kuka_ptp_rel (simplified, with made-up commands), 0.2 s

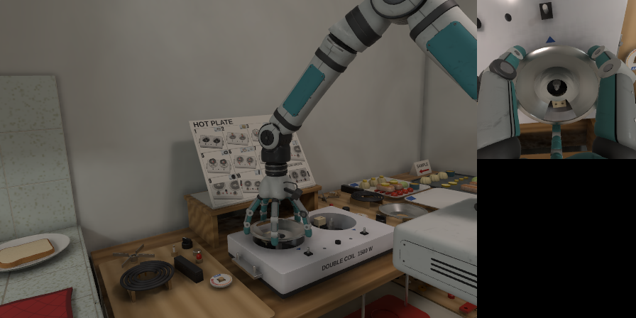R joints -21 29 110 0 42 -9, 528 178 101, -1 0 -100, 87 49 -1, 154, tips 0 -85 147, 81 -26 146, 50 69 146, -50 68 147, -80 -26 146. Torso joints 694. Base. Camera -144 675 446, 86 -49 -18, -50 -86 -5

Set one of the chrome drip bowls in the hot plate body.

PTP_REL {A1 0.03, A2 0.30, A3 0.05, A4 0.01, A5 -0.35, A6 -0.04}
GRIP(138.7)
